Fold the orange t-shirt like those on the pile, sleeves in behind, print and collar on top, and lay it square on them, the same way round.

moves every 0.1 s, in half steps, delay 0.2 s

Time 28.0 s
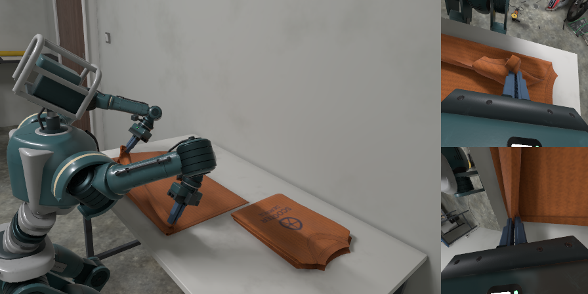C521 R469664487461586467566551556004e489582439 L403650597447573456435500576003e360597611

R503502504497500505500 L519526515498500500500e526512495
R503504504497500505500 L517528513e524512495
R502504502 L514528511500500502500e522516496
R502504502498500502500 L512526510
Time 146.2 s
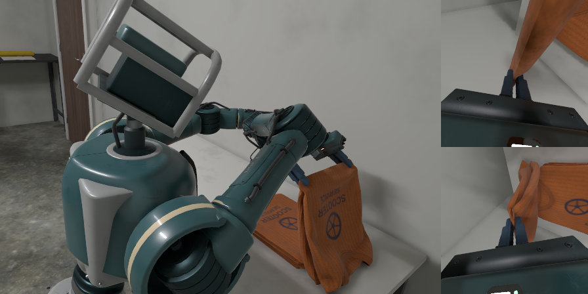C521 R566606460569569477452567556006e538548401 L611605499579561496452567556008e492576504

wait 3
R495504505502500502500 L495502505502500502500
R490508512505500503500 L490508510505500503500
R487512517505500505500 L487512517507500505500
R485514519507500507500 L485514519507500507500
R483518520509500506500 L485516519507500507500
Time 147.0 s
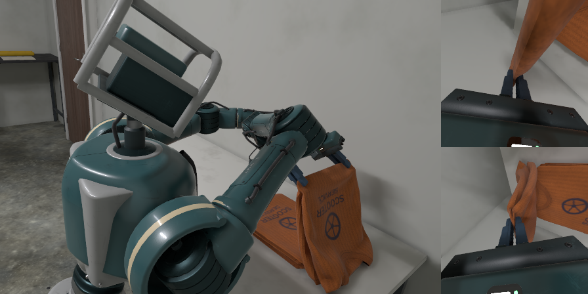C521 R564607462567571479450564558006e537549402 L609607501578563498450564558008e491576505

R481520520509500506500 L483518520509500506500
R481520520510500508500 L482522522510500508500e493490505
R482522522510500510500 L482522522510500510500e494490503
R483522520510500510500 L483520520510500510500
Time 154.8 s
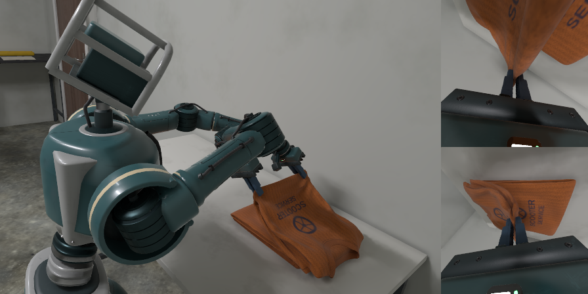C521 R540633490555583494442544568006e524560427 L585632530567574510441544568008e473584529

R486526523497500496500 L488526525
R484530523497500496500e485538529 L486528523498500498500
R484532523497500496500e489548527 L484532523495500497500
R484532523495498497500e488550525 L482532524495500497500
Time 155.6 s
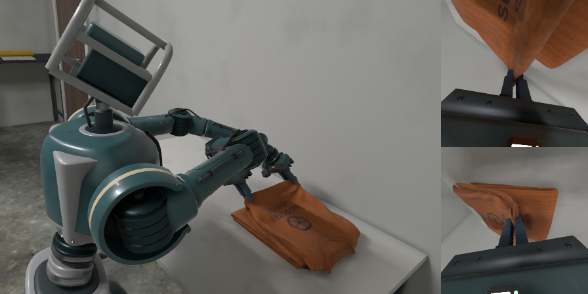C521 R534645499559580489444550565006e518575437 L579644539570571506444550566008e467591535

R492518510500500498500 L492518512498500498500
R495510505
L498502502
hold
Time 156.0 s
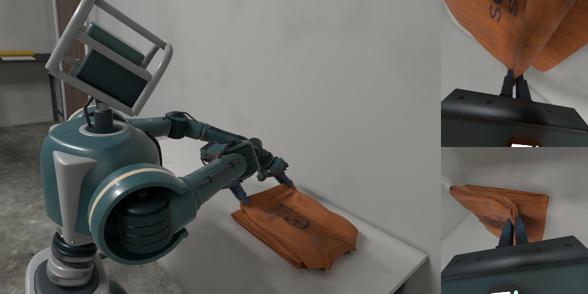C521 R531650502560579487445553565006e515583441 L576650542572570504445553564008e464595537

L500500500
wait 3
R502500498 L502500498 B500501500
R505500495 L505500495 B499503500
R507500493 L507500493 B499505500
R510500488498500500500 L510500488 B499507500
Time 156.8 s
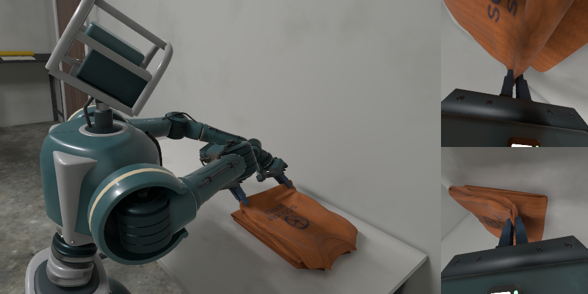C521 R531650502560579487445553565006e515582441 L576650542572569504445553564008e464595537

R513500485 L513500485 B498510500
R515500483 L513500483 B497512500
R515500481 L515500481 B497512500
R516500479 L516500479 B497513500
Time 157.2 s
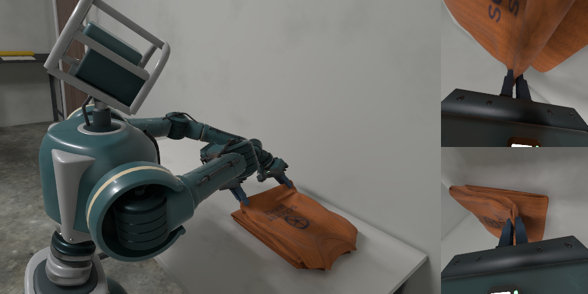C521 R532650502560579487445553564006e515581441 L577650542572570504445553564008e464595538

R520500476 L520500476 B497514500
R518500478 L519500480 B497515500
R518500478 L518500478 B497515501
R518500478 L518500478 B497514501
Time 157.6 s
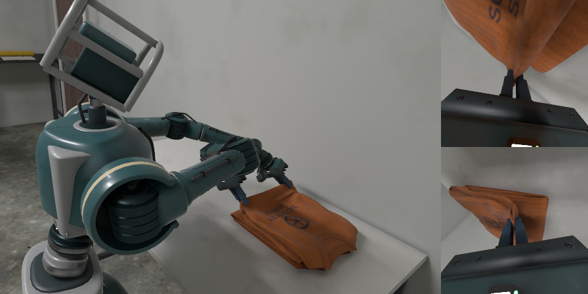C521 R531650502560579487445553564006e516580442 L576650542572570505445553564008e464596539

R516500479 L518500478 B498513500
R517500480 L517500480e517498480 B498513500
R515500483 L515500483e515492481 B498512500
R511500486 L511498486e511498484 B498509500
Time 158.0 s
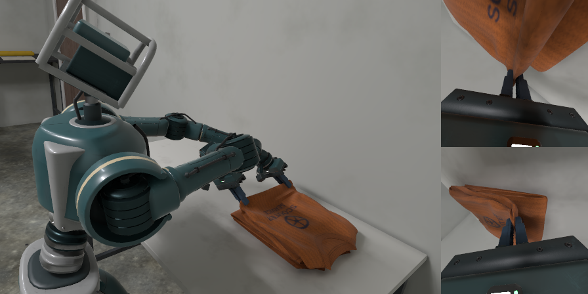C521 R531650502561579487445553564006e515578443 L576650542572570504445553564008e463596539

R510500488 L508498488e508502488 B498507500
R506502491 L506502491e507502493 B498506500
R503500495 L506500497
hold
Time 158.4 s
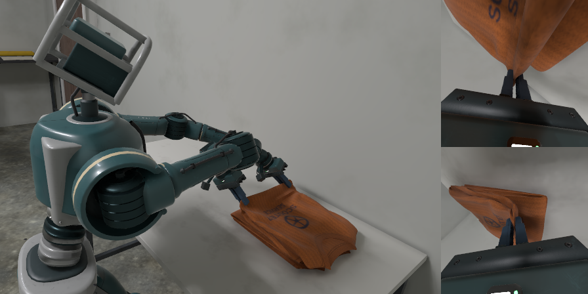C521 R531650503560579487445553564006e515577443 L576650542572570504445553564008e463596539

hold
hold
hold
R498504502498500498500 L498504502500500498500
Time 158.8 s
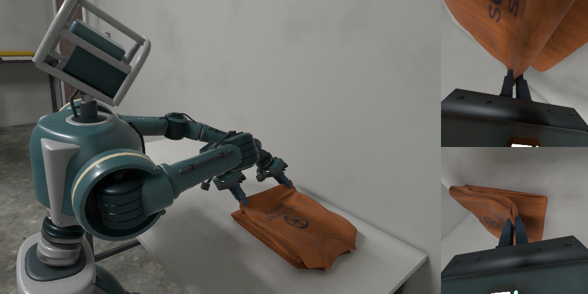C521 R531650502560579487445553564006e515577443 L576650542572570505445553564008e463596539

R496508503 L496508503498500498500
R495512505497500496500 L495512505495500497500
R495512507495500497500 L495514507495500497500
R493514507495500497500 L493514507495500497500
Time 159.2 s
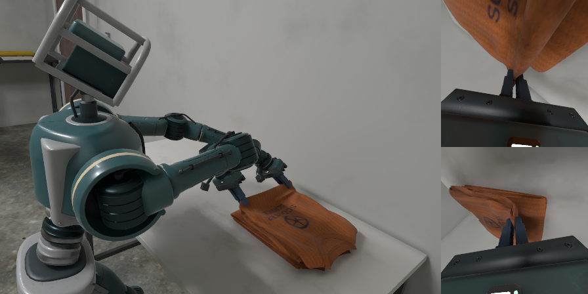C521 R531651503561578486445554564006e514578444 L576651542572569504445554564008e463597539

R493516507495500495500 L493514507495500495500
R495514505495500495500 L495516505495500495500
R493512505495500497500 L495516507495500497500
R495512505497500496500 L495512507495500497500
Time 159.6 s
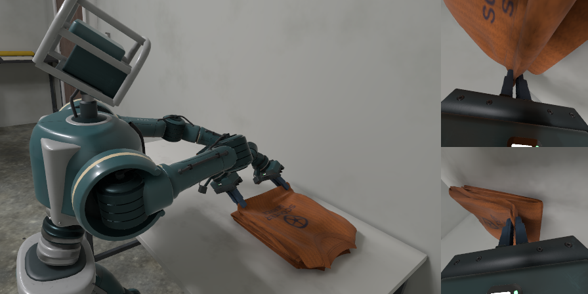C521 R530655504564575483448559562006e510582449 L574654544575566501447559561008e460600542

R495510505e495518507 L495510505
R498504502498500498500e498514502
L500506500500500500500
hold
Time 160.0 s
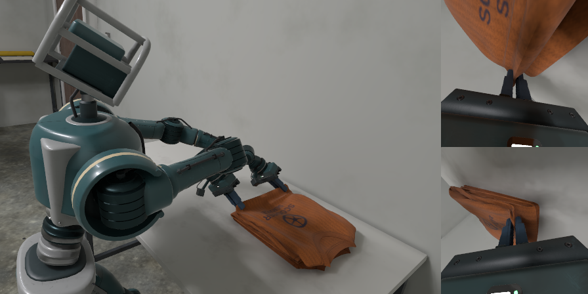C521 R528657505565573481449561560006e509585450 L573656545576564499449562560008e459602543

L498504502
R500500502502500502505 L498502502500500502510
R498498502505500503500 L498500502503500504504
R496494503505500505517 L499496504507500507511
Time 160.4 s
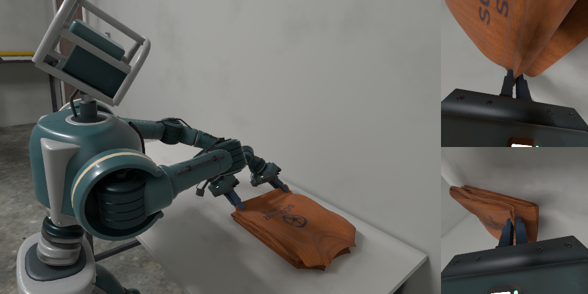C521 R529657505566573480449562560006e509585450 L574656545577564499449562560008e459602543

R496492503505500505500 L498490502507500507500
R499492504507500505515 L496490503507500507518
R497494505507500507500 L496494503507500507500
R496496503507500507513 L496496503509500506513
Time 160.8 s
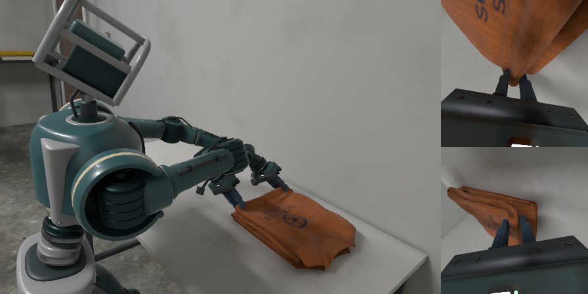C521 R528656506563575483447558562023e510584449 L573655546574567501447558562024e459601542

R496498503510500508500 L497496505509500506500
R497498505510500508511 L497498505510500508512
R497498505510500508500 L497498505510500508500
R495500505510500508500 L497498505509500506500
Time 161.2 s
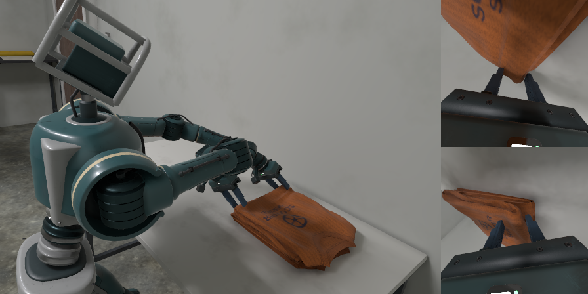C521 R527655507559580488444551565045e513582447 L572654546571570506444551565046e460598542

L497500505505500505500
R500500502
hold
hold
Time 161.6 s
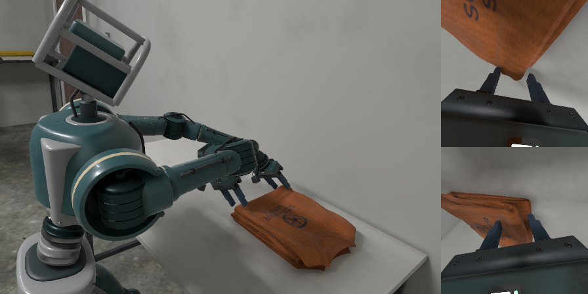C521 R527655508555583493442544568055e515582444 L571654547567574510441544568056e462597541

hold
hold
L500502498
hold
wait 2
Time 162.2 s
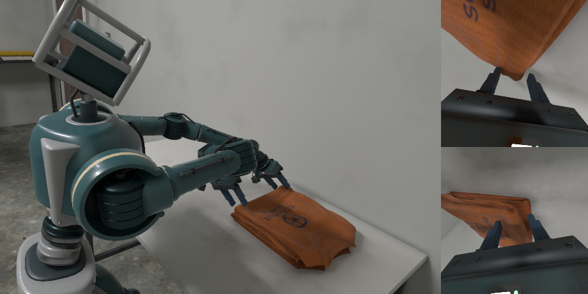C521 R527655508555583493442544568055e515582444 L571654547567574510441544568056e462597541

R500500498505500505500 L502500500505500503500
R502500498512500508500 L502500500512500508500
R504500497514500511500 L502500498514500511500
R502502500517500513500 L500500500517500513500
R500502500517500515500 L500498500519500515500
